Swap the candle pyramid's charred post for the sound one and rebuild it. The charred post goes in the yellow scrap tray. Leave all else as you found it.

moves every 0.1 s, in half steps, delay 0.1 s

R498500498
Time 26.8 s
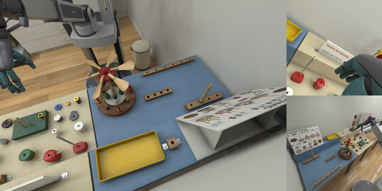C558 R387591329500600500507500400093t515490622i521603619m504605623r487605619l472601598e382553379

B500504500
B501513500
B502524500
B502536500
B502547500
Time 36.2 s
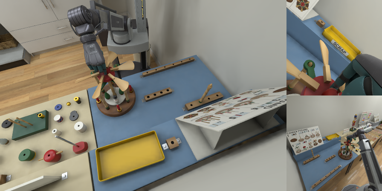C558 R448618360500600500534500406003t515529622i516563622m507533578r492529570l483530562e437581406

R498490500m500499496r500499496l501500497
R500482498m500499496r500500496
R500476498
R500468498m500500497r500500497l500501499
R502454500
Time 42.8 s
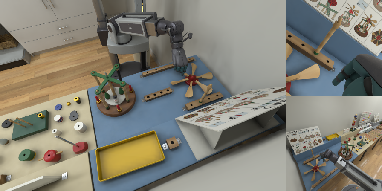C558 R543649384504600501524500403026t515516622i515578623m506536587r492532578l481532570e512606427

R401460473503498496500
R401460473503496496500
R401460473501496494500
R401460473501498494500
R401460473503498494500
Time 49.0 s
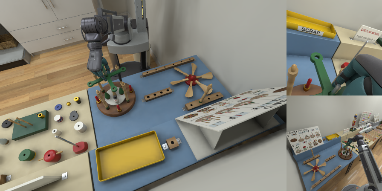C558 R448631360522597493468500405011t515524622i515567623m507533570r492529564l483531557e444595413

R500518498500516502500
R500516500500508500500
R498510500
hold
R498500498
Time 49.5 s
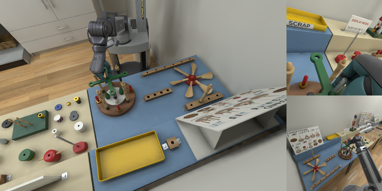C558 R448634360521597490458500409011t515524622i515567623m507533570r492529564l483531557e446598414

hold
Rt500513496i502487497r500500499
Rt500505499i501496499
Rt500499500i500501500r499500500l499500500
Rr499500500l499500500
Rt501499500r500500499l501500500
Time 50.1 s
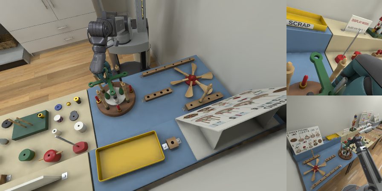C558 R448634360520597491458500409014t515522622i515569623m507533570r491529565l482530556e446598414

Rt500499500i500501500r501500500l501500500
Rt500497500i500502500
Rt500493500i500508500m500500504r500500503l500500502
Rt500494500i500508500m500501505l500501508
Rt500497500m499502511r499501509l500500507
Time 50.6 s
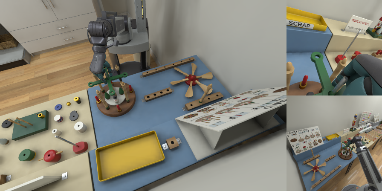C558 R448634360520597491458500409022t515517622i515576623m507533573r492529567l482530559e446598414

Rm499501507l500501510
Rm500501506r500501504l500501505
R498498498m500501503r500501503l500502504
R498480498m500501503r500501503l500501502
R500460498m500501503l500501502
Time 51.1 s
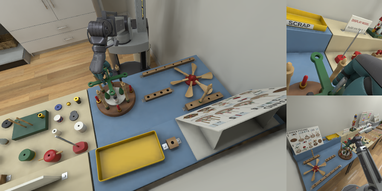C558 R448632360520597491458500409025t515516622i515578623m507535582r492530575l482532567e446596414

R500440498m500501503r500501502l500501502
R498426498500498500500t500501500i500497500m500502504l500500503
R498422500500492500500t500504500i500494500
R500428502500486500500
R501448504500476500500
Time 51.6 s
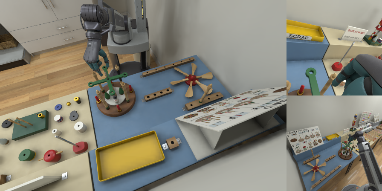C558 R448613361521597491463500407021t515519622i515574623m507536586r492531578l482532570e445580413

R501468506500468500500t500503500
R503482508500466500500t501500500
R505490511500466500500t501506499i501493500m500499499r500499498l501500499
R506498515500464500500t500501500i499500500m500500501r499500500l501500500
R508504517500464500500t500505500i500497500m500499500
